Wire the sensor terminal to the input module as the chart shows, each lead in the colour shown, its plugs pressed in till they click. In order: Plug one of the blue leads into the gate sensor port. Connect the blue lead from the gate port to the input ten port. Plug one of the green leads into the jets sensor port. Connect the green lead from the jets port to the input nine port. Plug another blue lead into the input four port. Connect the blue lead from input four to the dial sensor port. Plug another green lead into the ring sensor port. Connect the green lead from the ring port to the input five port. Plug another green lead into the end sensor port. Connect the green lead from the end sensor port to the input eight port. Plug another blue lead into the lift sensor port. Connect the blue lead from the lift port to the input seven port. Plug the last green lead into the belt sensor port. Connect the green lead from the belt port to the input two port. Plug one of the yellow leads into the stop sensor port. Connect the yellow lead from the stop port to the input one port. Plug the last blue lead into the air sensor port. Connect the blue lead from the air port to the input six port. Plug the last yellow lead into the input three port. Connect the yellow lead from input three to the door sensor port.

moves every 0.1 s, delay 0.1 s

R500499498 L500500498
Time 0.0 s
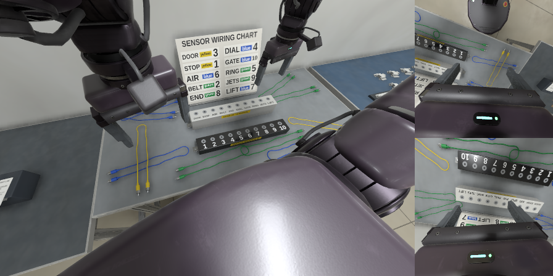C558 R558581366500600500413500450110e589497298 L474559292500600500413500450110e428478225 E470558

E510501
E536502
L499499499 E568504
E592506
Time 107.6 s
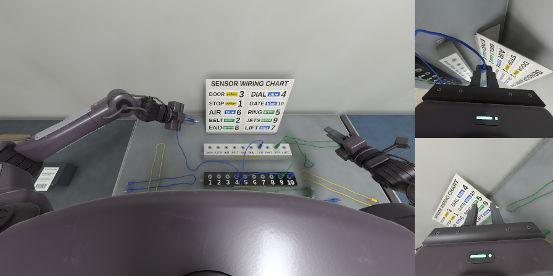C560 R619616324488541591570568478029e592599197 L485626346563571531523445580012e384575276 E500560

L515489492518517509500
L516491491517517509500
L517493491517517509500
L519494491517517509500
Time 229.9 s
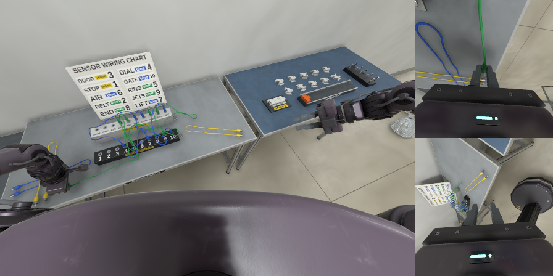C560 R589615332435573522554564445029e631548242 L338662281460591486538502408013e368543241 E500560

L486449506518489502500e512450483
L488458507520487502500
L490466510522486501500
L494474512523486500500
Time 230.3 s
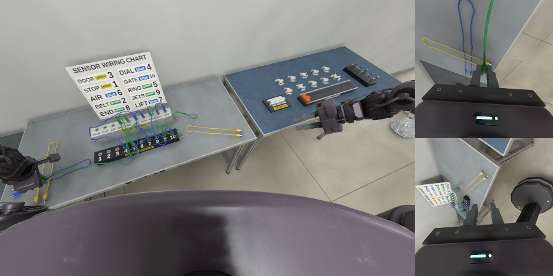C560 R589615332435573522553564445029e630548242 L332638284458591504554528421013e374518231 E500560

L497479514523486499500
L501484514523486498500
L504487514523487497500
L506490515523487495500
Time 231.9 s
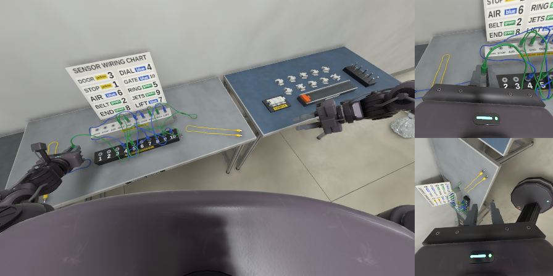C560 R589616333435573522553564445029e630548242 L358637319467551579594517529013e370536226 E500560

L526535516509498493500
L517532508505499496500
L508526503
L503514500
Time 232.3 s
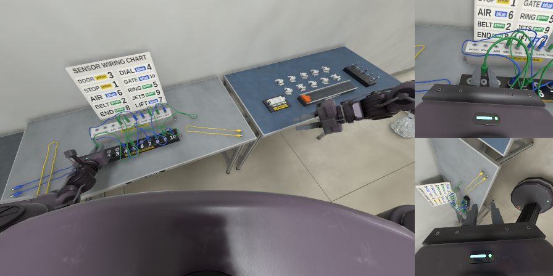C560 R589616332435573522554564445029e631548242 L369652326469542585594500534013e368555242 E500560

hold
L500500499
hold
hold
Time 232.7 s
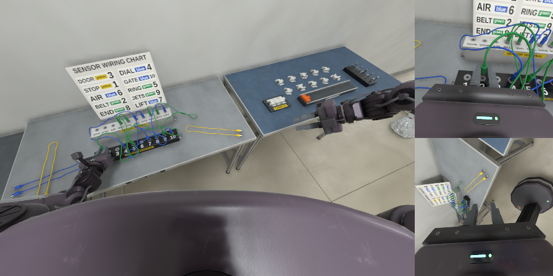C560 R589616333435573522553564445029e630548242 L370656327469542585594500534013e369558245 E500560

L499504499
L499509499
L500509499
L500506499
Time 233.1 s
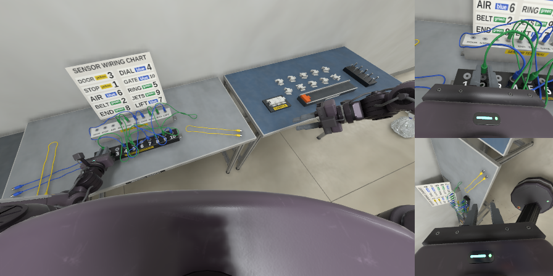C560 R589616333435573522553564445029e630548242 L370658327469542585594500534013e369560246 E500560

L500506498
L500507499
L500509499
L500511498499500499500
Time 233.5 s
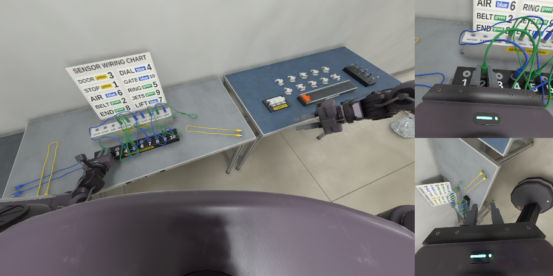C560 R589616333435573522553565445029e630548243 L370660327469541586594500534013e369563248 E500560

L500512497
L500513497
L501511497
hold
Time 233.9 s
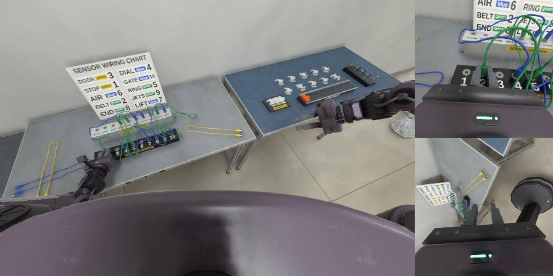C560 R589616333435573522553565445029e630548243 L369662327469540586594500534013e370565249 E500560

L500507498
L500502499
L500501499
hold
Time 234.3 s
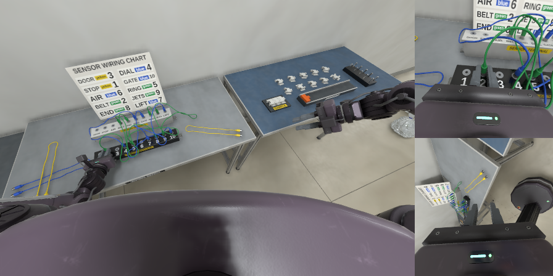C560 R589616333435573522553564445029e630548242 L370662326469542585594500534013e370563248 E500560

L500501499
hold
L500501499500500500515
hold
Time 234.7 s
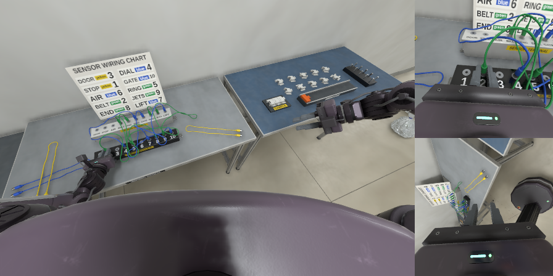C560 R589615333435573522553564445029e630548242 L370662327469542586594500534013e370563248 E500560

L500501499499500500500
hold
L500497498
L504489487
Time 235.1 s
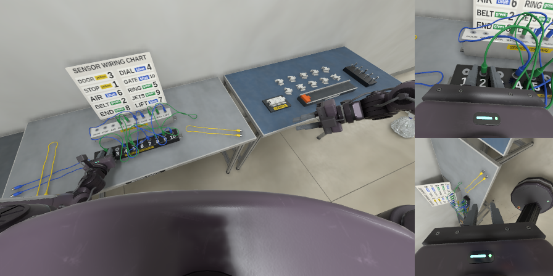C560 R589616332435573522553564445029e630548242 L370662326469542585594500534028e370563248 E500560

L508479476
L506467477
L500457483500501499500
L494453486499502495500
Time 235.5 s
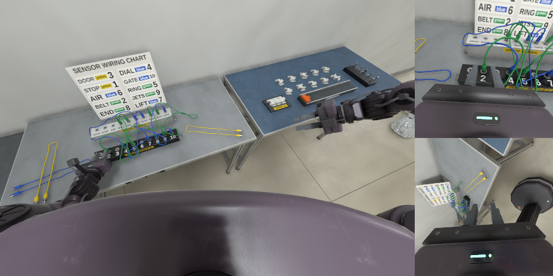C560 R589615332435573522553564445029e630548242 L372648317470543585594500534028e368551239 E500560

L490452487497503490500e508442451
L490455489494505484500
L492461491492507479500
L495469494490507477500
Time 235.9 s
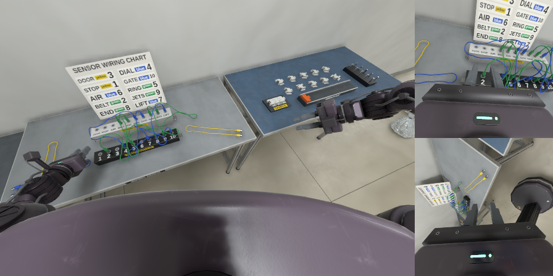C560 R589615333435573522553564445029e630548242 L368628313486554583594481528028e374525218 E500560

L500477498489506477500
L504482503488505478500
L508486506487505479500
L514488507486504479500
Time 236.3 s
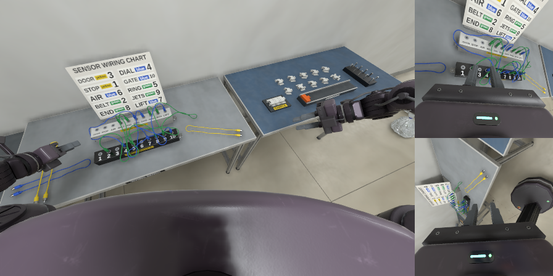C560 R589615333435573522553564445029e630548242 L370620314514569571586455526028e379517215 E500560

L519490509485504479500
L524492512484504480500
L529493514484504481500
L534495516483504482500
